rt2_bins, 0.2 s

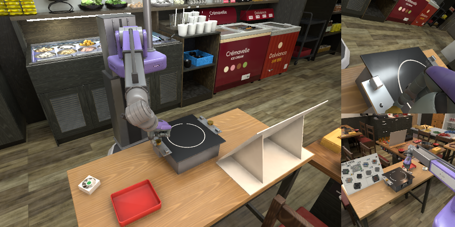R 697 -214 116, 1 0 -100, -38 92 0, 5, tips 16 29 122, 16 66 123, 7 32 69, -8 29 65, -17 31 57. Base. Camera 1265 -534 668, -70 47 -54, 56 83 0

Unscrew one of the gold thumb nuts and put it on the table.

0 129 128 128 128 127 132 255 128 128 128 128 128 128 128 128 128 128 128 128 128 128 128 128 128 128
